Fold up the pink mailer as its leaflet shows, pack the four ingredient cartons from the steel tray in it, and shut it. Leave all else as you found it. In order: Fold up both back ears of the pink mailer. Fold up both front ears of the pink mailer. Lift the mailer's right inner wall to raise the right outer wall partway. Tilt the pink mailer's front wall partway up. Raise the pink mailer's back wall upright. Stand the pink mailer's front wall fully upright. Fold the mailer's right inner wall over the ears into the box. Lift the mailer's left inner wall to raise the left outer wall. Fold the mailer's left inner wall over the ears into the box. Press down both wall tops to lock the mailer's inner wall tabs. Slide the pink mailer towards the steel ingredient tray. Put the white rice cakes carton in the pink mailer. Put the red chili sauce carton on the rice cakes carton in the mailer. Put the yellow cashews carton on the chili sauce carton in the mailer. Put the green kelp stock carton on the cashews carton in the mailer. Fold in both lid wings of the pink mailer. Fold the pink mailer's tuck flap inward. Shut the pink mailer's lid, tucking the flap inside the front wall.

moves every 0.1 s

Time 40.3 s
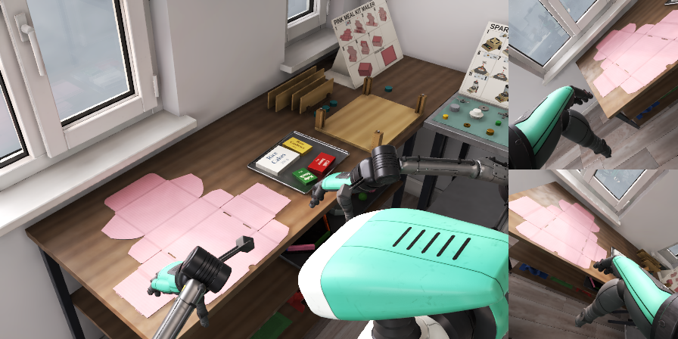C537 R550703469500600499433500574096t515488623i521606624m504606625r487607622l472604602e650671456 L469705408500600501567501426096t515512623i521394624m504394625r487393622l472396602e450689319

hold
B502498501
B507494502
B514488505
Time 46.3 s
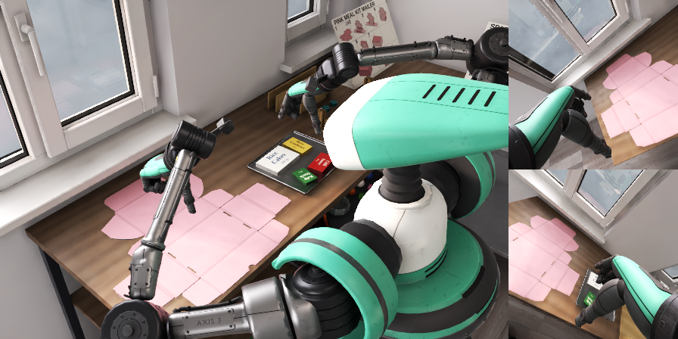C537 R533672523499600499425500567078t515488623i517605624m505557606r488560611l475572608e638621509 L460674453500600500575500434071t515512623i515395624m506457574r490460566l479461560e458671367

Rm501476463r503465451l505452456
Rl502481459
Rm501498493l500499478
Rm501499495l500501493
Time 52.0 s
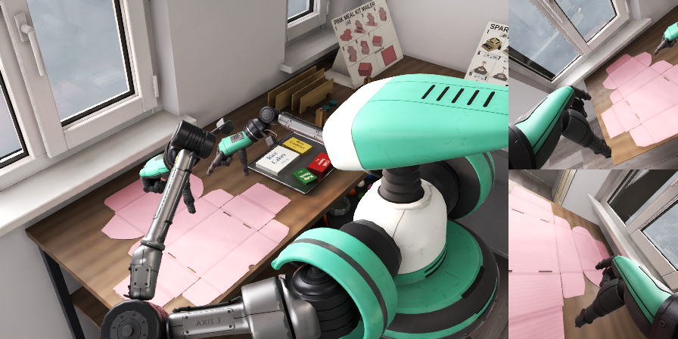C537 R483735551483598496404482478072t515488623i515605624m506544574r490540566l479539559e585696518 L460674453500600500575500434071t515512623i515395624m506457574r490460566l479461560e458671367

R499500498501499500500
hold
R500499500500500500500
hold
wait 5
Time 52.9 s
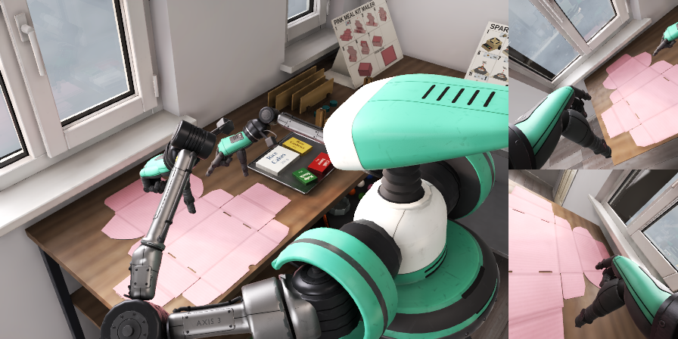C537 R483735551483598496404483477072t515488623i515605624m506544574r490540566l479539559e585696518 L460674453500600500575500434071t515512623i515395624m506457574r490460566l479461560e458671367

R500505500t500505502i500489502 L488519509502508501500t500495501i500509501
R499510500t500510501i500484500 L475539519503515502500t500490501i500515501
R498513500t500511501i500485496 L468551523504519502500t500488501i500515496
R498512501t500511500i500488489 L467551523505519502500t500489499i500513488
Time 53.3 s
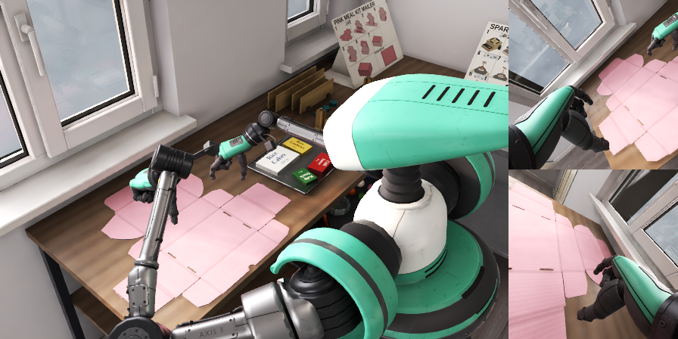C537 R482739551483598496404483477052t515499624i515587622m506544574r490540566l479539559e584697517 L450689461499600504560504420051t515501624i515413622m506457574r490460566l479461560e460677363

R499512501t500510495i501489484 L468551523505520502500t500489494i501512484
R499512500t500511488i500496493 L468550523505520502500t500488486i500503493
R498512500t501511483i501497494 L468550523505519503500t500489484i500503494e504515505
R498512500t500507491i500500499 L468551523505519503500t499496491i500502497
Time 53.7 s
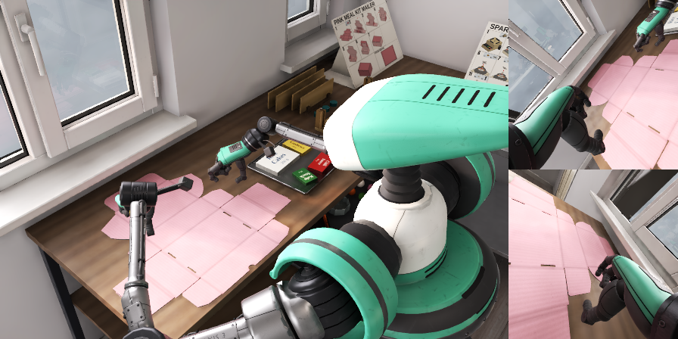C537 R481744551483598496404483477032t516514610i516578609m506544574r490540566l479539559e582698516 L437709471498599510536510407031t516485609i516422609m506457574r490460566l479461560e462684362

R499512500t499505502i501493496m500500499r500500498l500500499 L468552522505520503500t499500499i500500499
R499512500t499499501i500499499m500499500r500500499l500500501 L470552522505520502500t500496499i500503499m500500499r500500499l500500499
R499507500t500502499i500499500l500500501 L473552521504519502500t501498497i500501499m500499500r501500500l501500500
Rt501509494i501494498m500500497r500501498l500500498 L478553519503519502500t500497500i500503499m500500499r500500499l500500499
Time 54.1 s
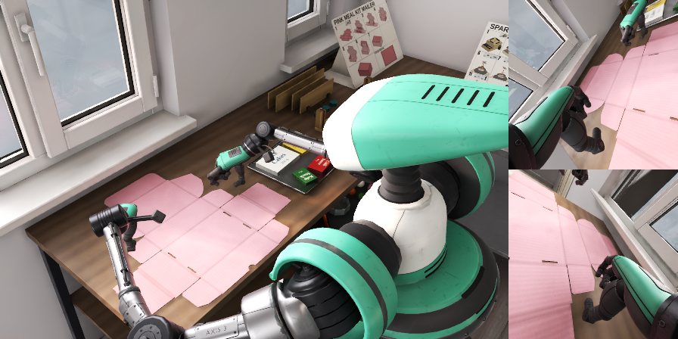C537 R481748551483598496404483477028t516517611i516576608m506543574r490540565l479539560e580699514 L425731480500599516508516402028t516483607i516424608m506456574r490460566l479461559e464691373

Rt501501496i500501500m500501500r500500501l500499500 L486554516503519501500t501501499i500499500m500500501r500500501l500500501
Rt500498497l500500501 L494550513502517501500
Rm500500502 L499533507501511501500
Ri500502500
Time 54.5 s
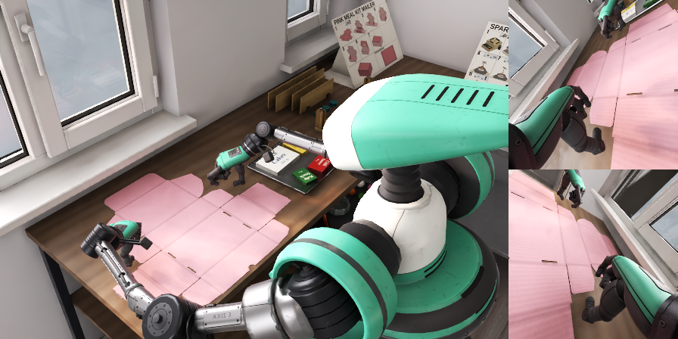C537 R481748551483598496404483477028t516517607i516577608m506544574r490540566l479539560e581699514 L423747485503598518488518402029t516484607i516423608m506456575r490460567l479461560e468696388

L500500500r500500499
hold
R500500500
hold
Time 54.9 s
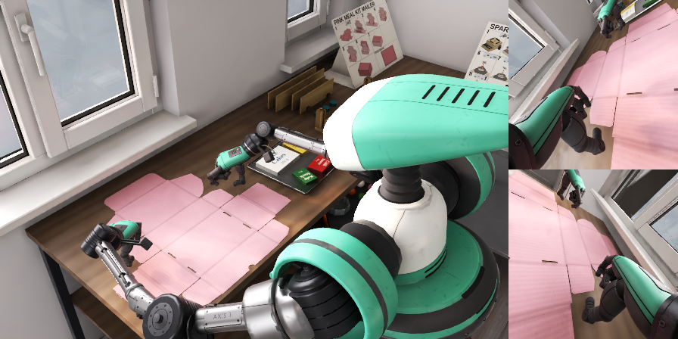C537 R481748551483598496404483477029t516517607i516577608m506544574r490540566l479539560e580699514 L423747485502598518488518402029t516484607i516423608m506456575r490460566l479461560e468696389

R499504499 L501506499
R499511496 L503517499
R499516494 L503520499
R499516494 L501512499
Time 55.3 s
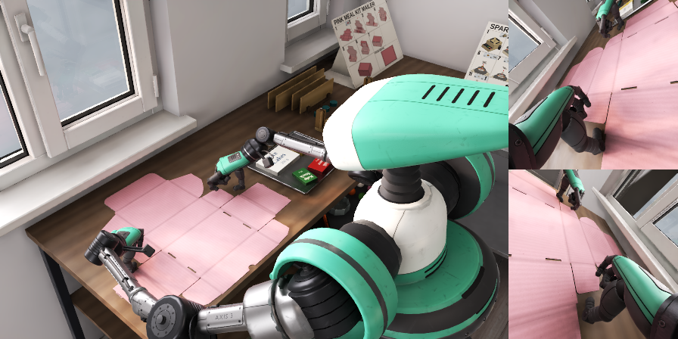C537 R481753549483598496404483477029t516517607i516577608m506544574r490540566l479539560e580700513 L424753485502598518488518402029t517484607i516423608m506456575r490460566l479461560e469697389

R500510493e504503499 L503502500
R502504490 L509502499
R507501486500496500500 L515502496500504500500
R513500483499488500500 L520502491500512500500
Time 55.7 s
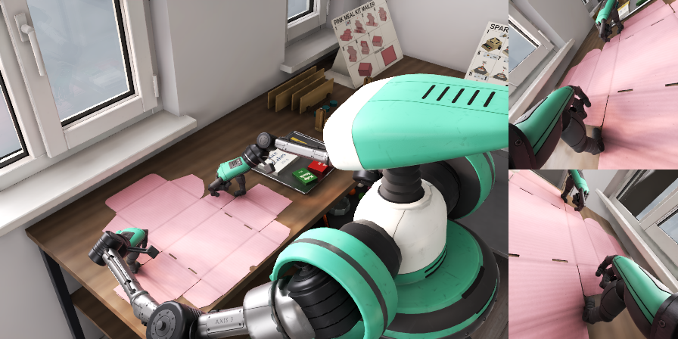C537 R482754545483598495405483473029t515517607i516577608m506544574r490540566l479539560e583702513 L427753484502598517485518403029t515483607i516423608m506456575r490460566l479461560e469699387

R518500482499482500500 L523502488500519499500t501500500
R520500482500479501500t502499500 L524502487500521499500
R516498490500483500500 L515498489500517499500t502500500
R507492503500490500500 L501493494500511499500
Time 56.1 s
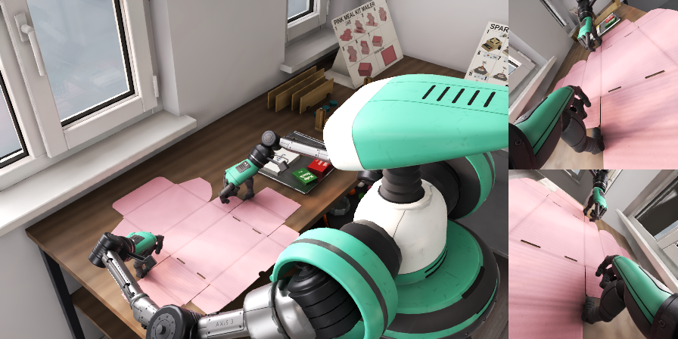C537 R489754539485598491415483451029t516516607i516577608m506544574r490540566l479539560e586703514 L435753479507599516461517410028t516483607i516423608m506456575r490460566l479461560e470699385

R497488512499492500500 L488489500500508500500
R492489514499489500500 L484488505500511500500
R492492510500489500500t499500500 L489491506500511500500t499500500
R496495504500494500500 L496494504500507500500
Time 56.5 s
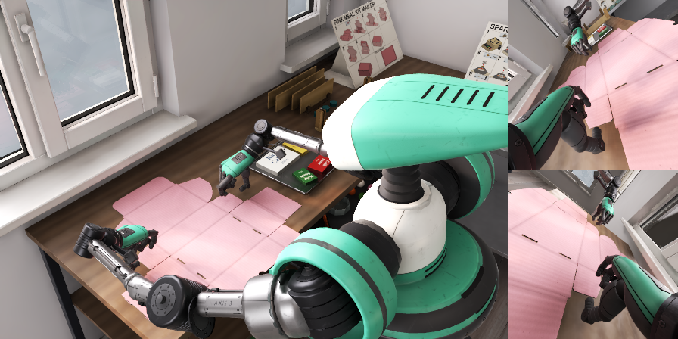C537 R487750544486598489422482440029t516516607i516577608m506544574r490540566l479539560e574695514 L430749481509598515449518416028t516483607i516423608m506456575r490460566l479461560e469692397

L500498500500502500500
hold
hold
hold
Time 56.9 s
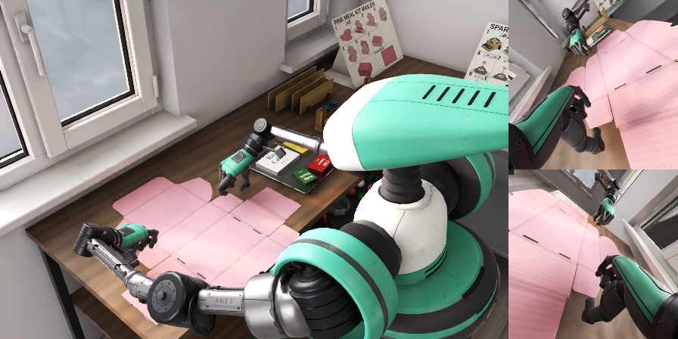C537 R487749544486598489422482440029t516516607i516577608m506544574r490540566l479539560e573694514 L430748481509598515448518416028t516483607i516423608m506456575r490460566l479461560e469691399

R499510499 L500510502
R497519497 L501518504
R495516494 L504515506
R494505494 L506505507
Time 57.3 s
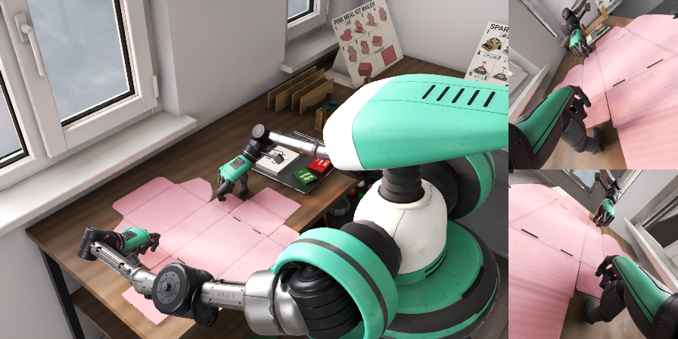C537 R485754543486598489422482440029t516516607i516577608m506544574r490540566l479539560e570694513 L431753483509598515448518416028t516483607i516423608m506456575r490460566l479461560e471691403

R494502492 L507502507
R494501492 L506501507
R496498495 L504497505t501501500
R497494496t501501500 L504494504
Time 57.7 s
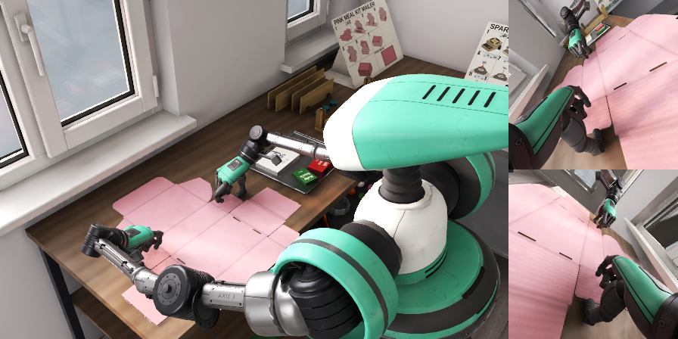C537 R484754541487598489422483439031t515514608i516577608m506544574r490540566l479539560e570695512 L432753484509599515448517416031t516485607i516423608m506456575r490460566l479461560e471692403

R497489497 L503489503
R497485496t502503499 L504485504t501497499
R496483494t501504498 L505483505
R494482493 L506483507e496495496
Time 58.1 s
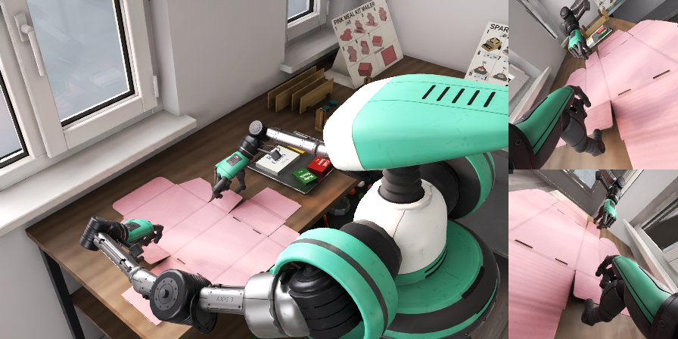C537 R483748540486598489422483439031t516514608i516577608m506544574r490540566l479539560e572695513 L433747485509598515448517416031t516486608i516423608m506456575r490460566l479461560e470692400

R492483491t501505498 L508483509t501496498e496496497
R490484489t501505498 L510484511e497498498
R489487487t500504498 L511487512t500496498
R488489486 L512490514t500496498
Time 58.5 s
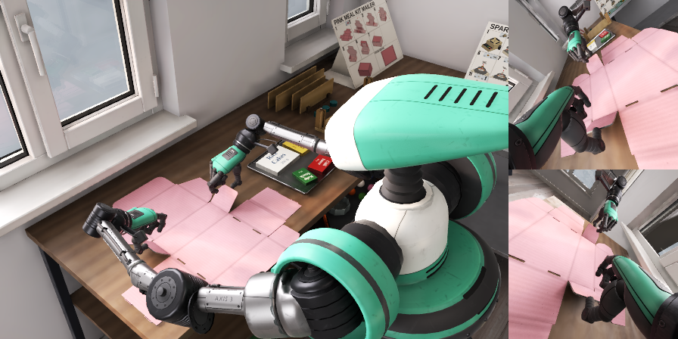C537 R480741537486598489422483440027t516518606i516577608m506544574r490540566l479539560e572694514 L436740488509598515448517416028t516483606i516423608m506456575r490460566l479461560e468690399

R487493485 L513494515500501499500
R486496485 L514497516t500499499
R486500485t500499500 L514500516
R487503487499501500500t500500501i500497500 L512504515500499499500t500500501i500502500
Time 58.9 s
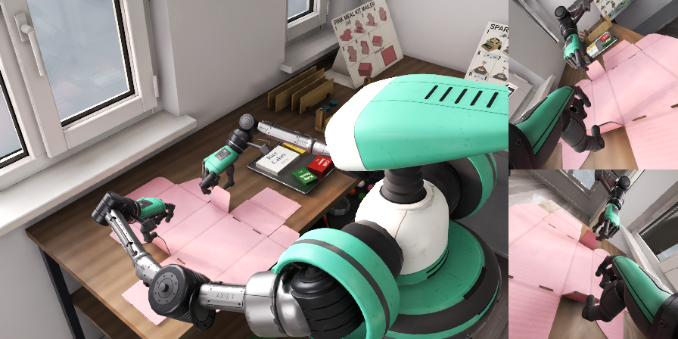C537 R475737531486598489422482440025t517520605i516577608m506544574r490540566l479539560e571694513 L441736494509598515448518417025t516479605i516423608m506456575r490460566l479461560e469689401

R489509491498507501500t500500501i500497499r500500499l500500499e505508498 L508510512502493499500t500500501i500503499m500500499l500500499
R491515495497513503500t500504500i501494498m500500497r500500497l500500497e515515499 L504515509503487498500t500497500i501506498m500500497r500499498l500500498
R492517496497516503500t500508499i502489497l501500497 L503518508504483497500t500493499i502511496r500500497l501500497
R490517495497517504500t500508499i502488497m500500497r500500497 L504517510504483497500t500493500i502512497m500500497r500500497
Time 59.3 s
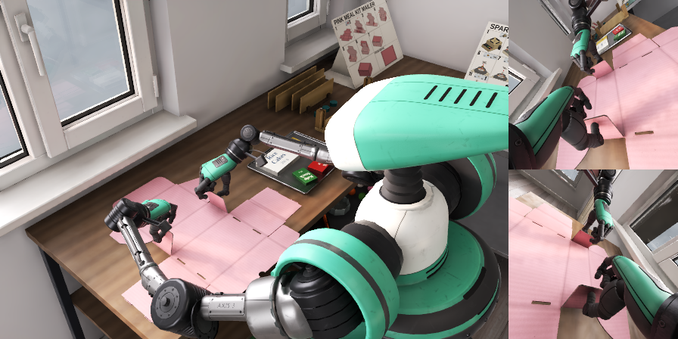C537 R471742528481598489413478455014t517527605i518567605m506544571r490540563l479539557e575699512 L444741498508598520464522409013t517473604i518433605m506456572r490460564l479461557e470695397

R488506492498517505500t501513497i502488496m500500497r500500497l501501498 L507507513506483498500t501490498i501510498m500500497r500500497l501499497
R491505489498517505500t500506498i500496499m500500497r500500497l501500498 L509505511506483499500t501497500i500502501m500500497r500500497
R493508489498517505500t501504500i500498501m500500497r500500497l500500498 L510508510505483500500t501498500i500501502m500500497r500500497l500500498
R493513491499516505500t500491504i499505505m500500505r500500505l500499504 L508512509505484500500t500507503i499497504m500500505r500500505l500501504
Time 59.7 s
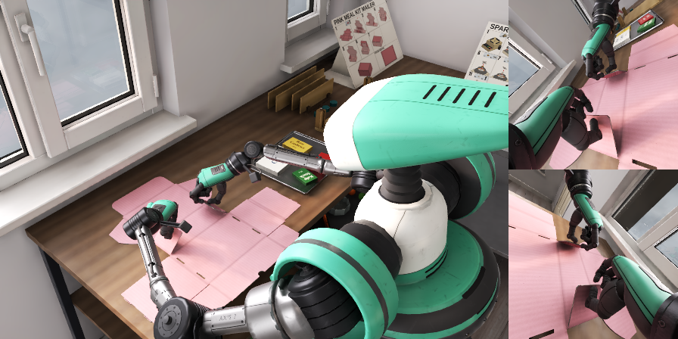C537 R467745524472596493407471478001t518536603i519561604m506544568r490540560l479540555e581705510 L447744503504596529487529405005t518467604i518438606m506456568r490460560l479460555e472701391

R493516492500510503500t500491504i499505504m500500503r500500504l500500503 L508516508503490500500t500505503i499497503r500500505
R494517492500504501500t500491503l500500502 L508518506t500505502m500500502e504505501
R495517494t500495502m500500502r500500502l500500502 L506517505t500503501m500500501r500500502
R497517496m500500503 L503515504501500500500t500502501m500500501
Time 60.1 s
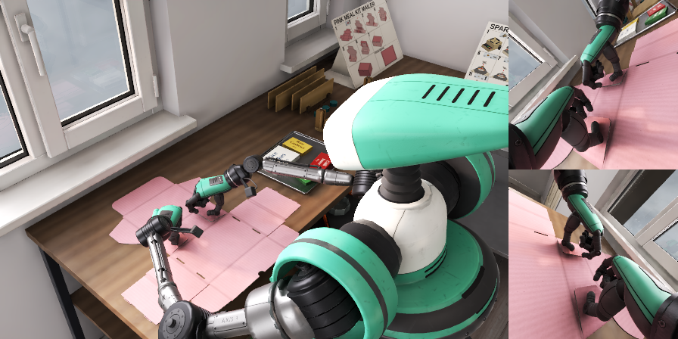C537 R464751522469595494406469484014t517526607i518565608m506543573r491540565l479539559e581709507 L449750506502595531493531405012t517473606i517435608m506457573r490460566l479461559e474703390

R499511498l500500501 L502510502
Rt500500501
hold
Rt502500501 Lt502501502
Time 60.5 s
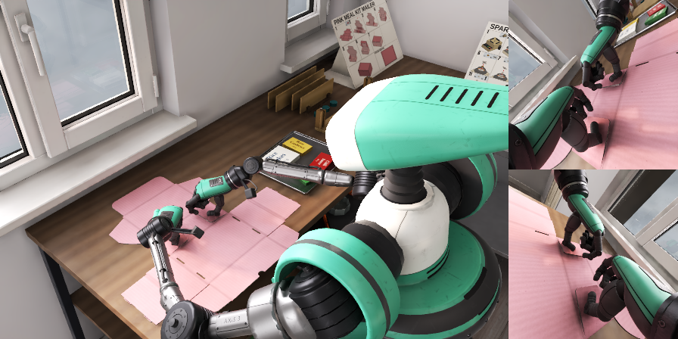C537 R464752522470595495406469484013t516527606i518566608m506543574r491540566l479539560e581709506 L449750506502595531493531405011t516472606i517434608m506457574r490460566l479461559e474704391

hold
R499505500 L500506501
R501494502 L498495499t502501502
R504480506t503500502 L495482495
R510472513 L489473488t502500502
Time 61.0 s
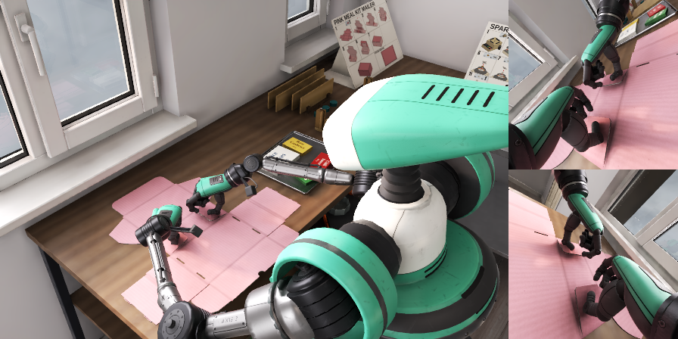C537 R465750522470595494406470484013t518527607i518566608m506543574r491540566l479539560e582709507 L449749505502595531493531405012t518473607i517434608m506457574r490460566l479461559e473703389

R517474517 L485474481t501500501
R520483521t499501500 L482484477500500500500t500499500
R520488522t498498499i499503500 L480488477t499502499i500497500
R516477517t498492499i499508500 L485477482t498507498i499492499
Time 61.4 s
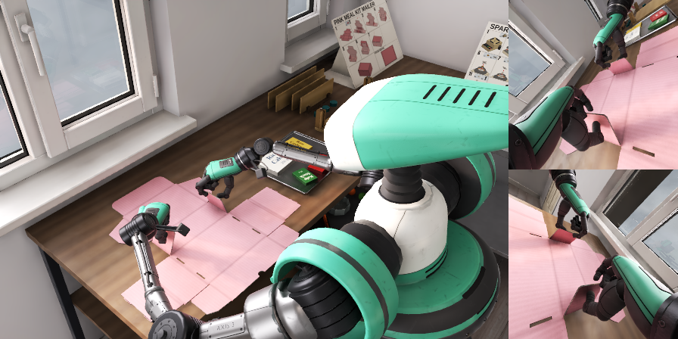C537 R472741531469595495406469484013t518527607i517566608m506544574r491540566l479539560e588706511 L441740497502595531493531405012t518473608i517434608m506457574r490460566l479461559e470700382

R515464510t497490499i499511499 L492463485t497510500i499489499
R529467507t498492501i499508500e528490513 L497468471t498509501e491487470
R547484506500498500500t499496500e544494511 L500484452499501500500t499505500
R555498499501494499500 L508498444498505500500
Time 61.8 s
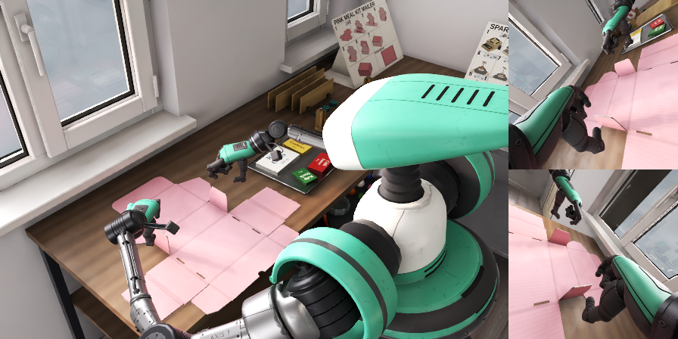C537 R484730535469595494406469483028t515517607i516577608m506544574r491540566l479539560e600703516 L439728484502595531493531405028t516483608i516423607m506457574r490460566l479461559e467696370

R554505489501490497500 L518505448497510500500
R548511478501486496500 L528511456496514500500
R542514472501484495500 L534514462495517501500
R539516468502482495500 L537515465495518501500
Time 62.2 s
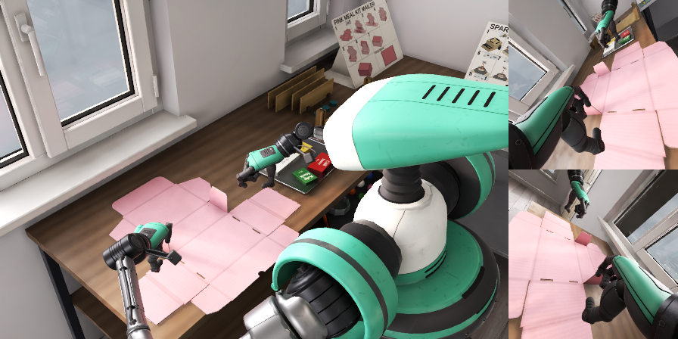C537 R505733527475596492410473467029t516517607i516577608m506544574r491540566l479539560e617701516 L449732465505596526476526407029t516484607i516423607m506457574r490460566l479461559e469694353

R539516468502482495500 L537515465495518500500
R539517467501482495500 L537516465495518500500
R538519468501483495500 L536519466495517501500
R532528474501488496500 L531529472496512501500e506495483
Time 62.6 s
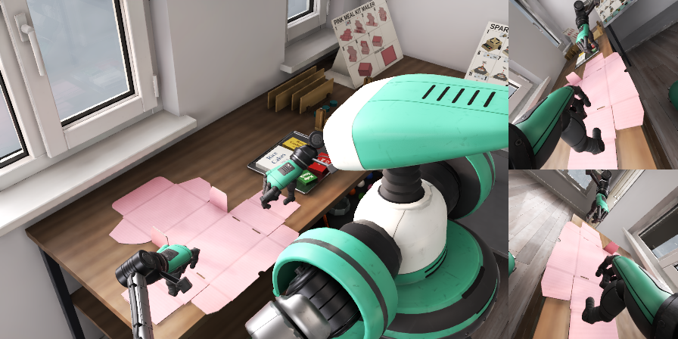C537 R519738515482598490418479447029t516517607i516577608m506544574r491540566l479539560e628699514 L462737452508598519456520413029t516484607i516423607m506457574r490460566l479461559e472691343

R523536481501493497500 L523536480498507500500e507499488
R512527490 L512526489499503499500
R504510497 L504510496
hold
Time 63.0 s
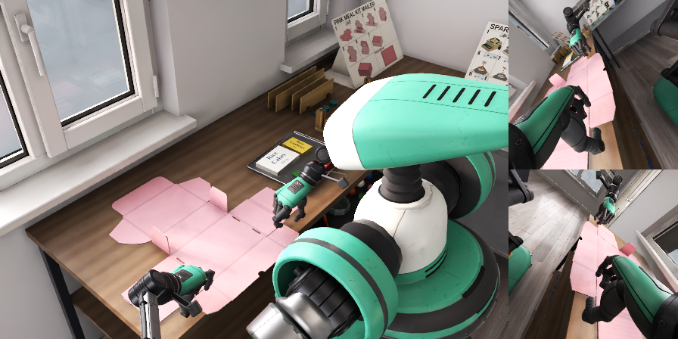C537 R527750508486598489422483440029t516517607i516577608m506544574r491540566l479539560e632699512 L470748445509598515448518417029t516484607i516423607m506457574r490460566l479461559e474691340

R500500500
R500502499 L500501500
R499510498 L501510502
R497517496 L503518504
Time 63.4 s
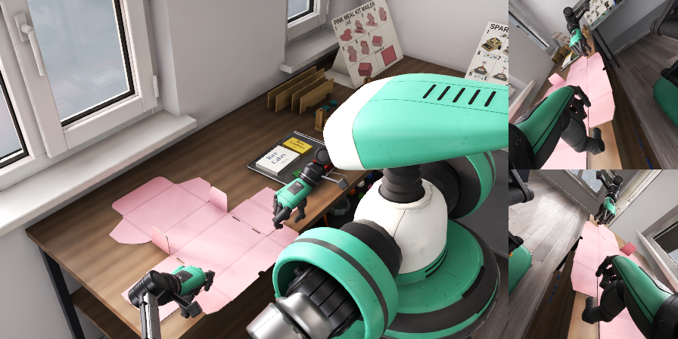C537 R527750508486598489422483440029t516517607i516577608m506544574r491540566l479539560e631700511 L470749445509598515448518417029t516484607i516423607m506457574r490460566l479461559e474692341

R495514494 L506514506
R494506493 L507505507
R493501492 L507502507
R494500493 L506501507
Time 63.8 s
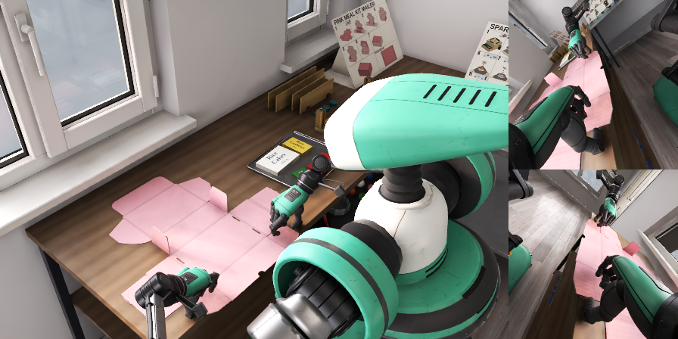C537 R525754505486599490422483440029t515517607i516577608m506544574r491540566l479539560e629702510 L472753447509598515448517416029t515484607i516423607m506457574r490460566l479461559e474695343

R496496495t501500500 L504497505t501500500
R497493496 L503493504
R497489497 L503489503t501497499
R498486496 L504485504
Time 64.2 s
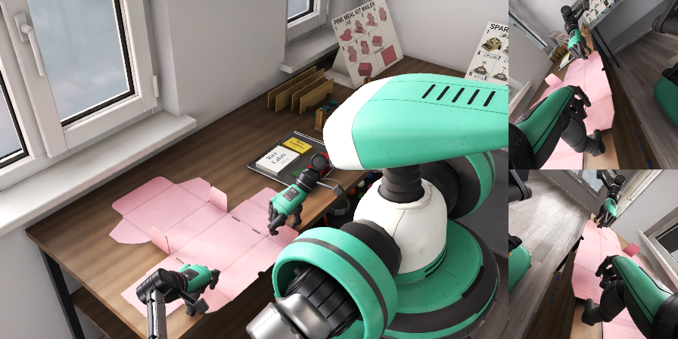C537 R524752505487599490422483440031t516514608i516577608m506544574r491540566l479539560e629702511 L473751448509599514448517416031t516486608i516423607m506457574r490460566l479461559e474694343

R497484494 L505483505t501496498
R495483492t501504498e497495505 L506483507t501495498
R493483491 L508483508t501495497
R491485489t501505498 L510484510
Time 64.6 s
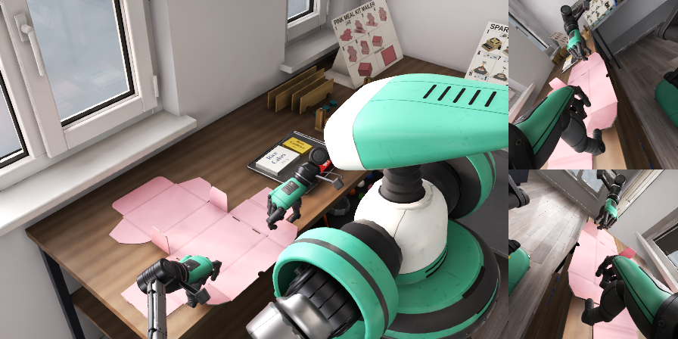C537 R523745503487599490422483440031t516515607i516577608m506544574r491540566l479539560e628700513 L474744450509599515448517416030t516485607i516423607m506457574r490460566l479461559e473693343

R490487487 L512486512t500495498
R489489486t501504498 L513490514
R487492485 L513493515t500498499
R487496485 L513496515
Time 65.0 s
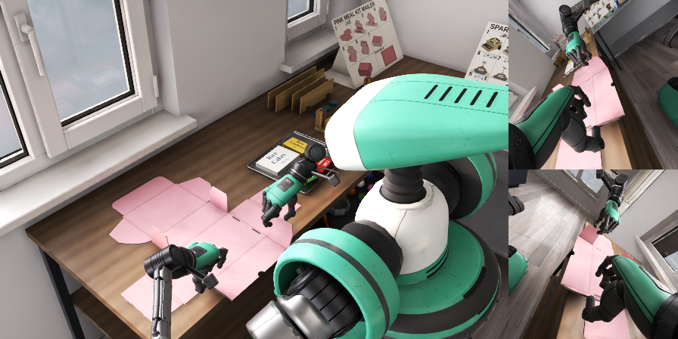C537 R519739498486599490422483440026t516520605i516577608m506544574r491540566l479539560e625700514 L478738454509599515448517416025t516480605i516423607m506457574r490460566l479461559e471693346

R487500485t501499500 L513500515t500501500
R487503486498501501500t500499501i500498500 L513503515501499499500t500501501i500502501
R489509490497506502500t500500501i500497499m500500499r500501499 L509509512502494499500t500500501i500502500r500500499
R492514494497513503500t500503500i501494498m500500497r500501498l500500498 L504515509503487498500t501497501i501506499m500500498r500500497l500500498
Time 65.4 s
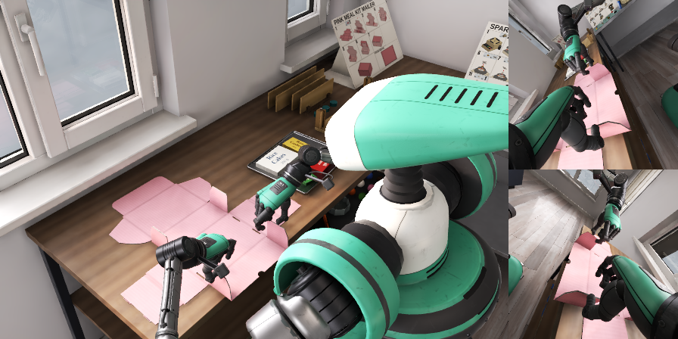C537 R513738493484598489420481442021t517524604i516575608m506544574r491540566l479539560e621703513 L483737460509598517451519415021t516476604i516424608m506457574r490460566l479461559e471696350

R492516496497517503500t501507499i502488496r500500497 L502516509504484497500t501493499i502511496m500500497l500500497
R489512494497517504500t501508499i502489497m500500497r500500497l501500497 L505511512505483497500t501491498i502512496m500500497r500500497
R489506491498517505500t501510498i501491497m500500497r499500497 L508505512505483499500t501489497i501510497m500500497r500500497l501499497
R491506489498517506500t500502500i500499501m500500497r499500497l501501498 L510506511505483499500t500497500i500502501m500500497r500500497
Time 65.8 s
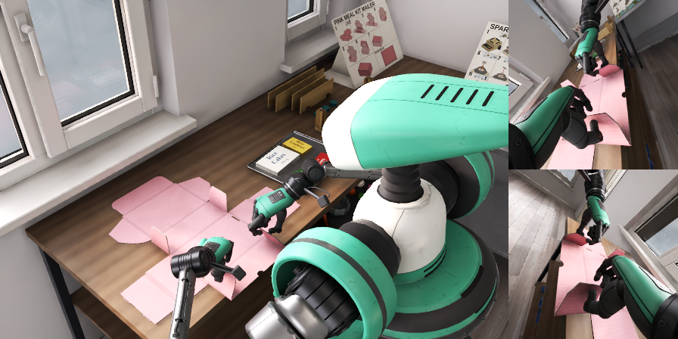C537 R509743491478597490410476464007t517531604i518563604m506544570r490540562l479539556e625707509 L485742464507597523473524407006t517468603i518437603m506457570r491460562l479461556e474699347

R491509490498517506500t501501501i500500502m500500497r500500497l500500498 L509509510506483499500t501499501i500500502m500500497r500500497l500499498
R492512492499516505500t500493503i499504504m500500505r500500505l500500504 L508512509505484500500t500501502m500500497l500500498e514516497
R493516492500510503500t500496503i499502503r500500505 L507515508503490500500t500505503i499497503m500500506r500500503l500501502
R495517492t500496502m500500505 L506517507t500506503m500500506l500501503
